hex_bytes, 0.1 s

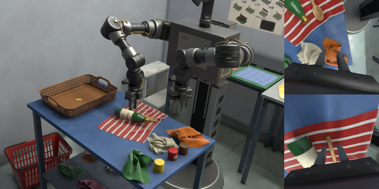R 10 917 1568, 0 100 0, 54 0 84, 34. L 237 815 1408, 0 100 0, 96 0 29, 34. Base. Camera 947, 3 47 88, 100 -7 0

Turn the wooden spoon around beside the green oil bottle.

7F77FC829800800800B16800800800800800800B11800800800
